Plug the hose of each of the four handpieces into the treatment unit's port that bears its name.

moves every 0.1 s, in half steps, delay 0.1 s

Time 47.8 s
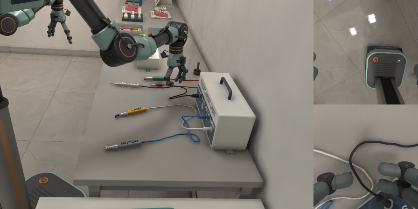C532 R528642525508600495571497571029t500477629i512522631m488522630e472585466 L378632615500600500584500446126t500575645i512426647m488426647e337597551

R484504535503568497500
R483504538503568497500
R483506538502570496500
R484506535502570496500
R482504536502570496500
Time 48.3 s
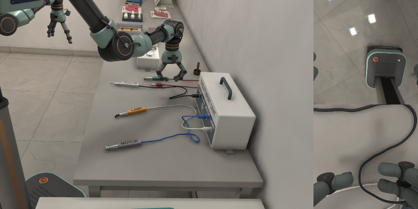C532 R524644535507599492599494513029t500477629i512522631m488522630e468587479 L378632615500600500584500446126t500575645i512426647m488426647e337597551

R484504535500570497500
R484506535500570497500
R485506536499568496500
R483504538499570496500
R485504536499568496500
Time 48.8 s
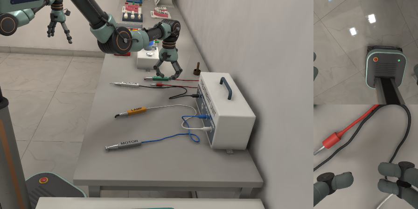C532 R520646545504599488586491449029t500477629i512522631m488522630e466585492 L378632615500600500584500446126t500575645i512426647m488426647e337597551

R484506535499568496500
R485512534500568497500
R487520529499560499500
R488524525499548499500
R491520517499536499500
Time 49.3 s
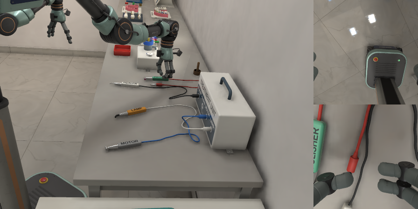C532 R516650555498599486540488409029t500477629i512522631m488522630e466580503 L378632615500600500584500446126t500575645i512426647m488426647e337597551

R494512508499522499500
hold
hold
R497498497
hold
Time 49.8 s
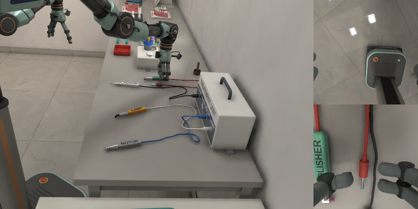C532 R515653558496599485522487403029t500477629i512522631m488522630e467576508 L378632615500600500584500446126t500575645i512426647m488426647e337597551

R497502497500502500500t500501500i500499500m500499500
R497512494500506500500t500508497i500494498m500494498
R497520494501508499500t500502499i500498499m500498499
R496522496501506499500t500509496i500493497m500493497
R496524496501504501500t500499501i500499501m500500501
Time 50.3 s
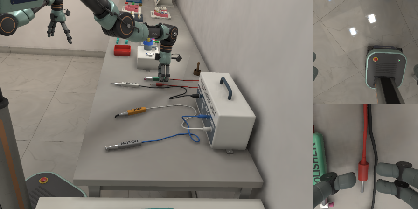C532 R515656557496599486519487403021t500481628i512519629m488519629e467576508 L378632615500600500584500446126t500575645i512426647m488426647e337597551

R497524497t500503499i500496499m500496499
R499518499t500496502i500502502m500502502
R497512500t500498502
R497506497
hold
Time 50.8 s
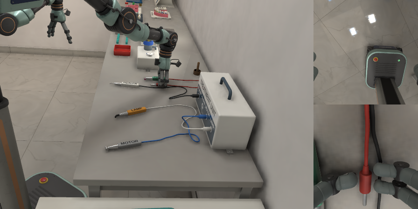C532 R515663557495599486517487402019t500481628i512518630m488517630e468572511 L378632615500600500584500446126t500575645i512426647m488426647e337597551

hold
hold
hold
hold
hold
